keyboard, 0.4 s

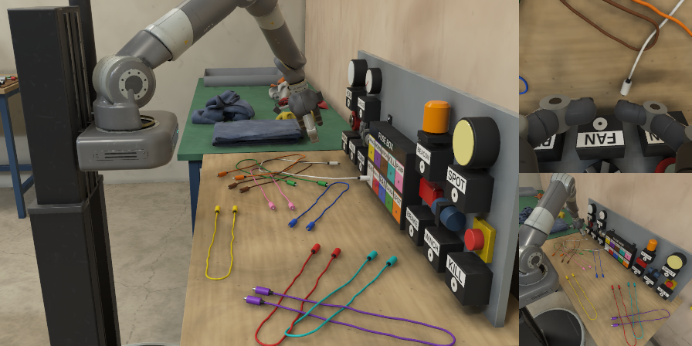R 181 466 1724, 31 95 4, 3 -5 100, 17, tips 0 -21 157, 30 124 157, 0 19 160, -30 125 157. Base. Camera 573, 0 32 95, 100 1 0

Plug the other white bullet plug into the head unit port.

> d37 f23 w31 e1
